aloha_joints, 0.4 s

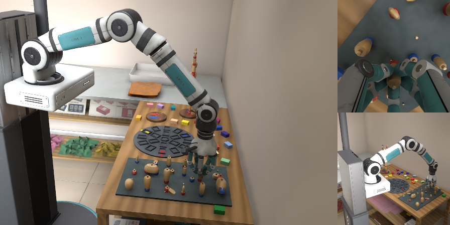R joints 0 61 74 0 44 -91, 704 6 83, 0 0 -100, -2 100 0, 15, tips 0 -15 146, 14 -5 146, 9 13 146, -9 13 146, -15 -5 146. Torso joints 723. Base. Camera 809 -1038 790, -21 89 -41, 96 26 6
[-0.006, 1.070, 1.289, 0.005, 0.777, -1.588, 0.09, 0.000, -0.015, 0.146, 0.014, -0.005, 0.146, 0.009, 0.013, 0.146, -0.009, 0.013, 0.146, -0.015, -0.005, 0.146, 0.723, 0.000, 0.000, 0.000]

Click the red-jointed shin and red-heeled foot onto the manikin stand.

[0.043, 0.906, 1.545, 0.001, 0.687, -1.874, 0.00, 0.000, -0.003, 0.139, -0.003, 0.001, 0.135, -0.002, -0.002, 0.135, 0.002, -0.002, 0.135, 0.003, 0.001, 0.135, 0.723, 0.000, 0.000, 0.000]
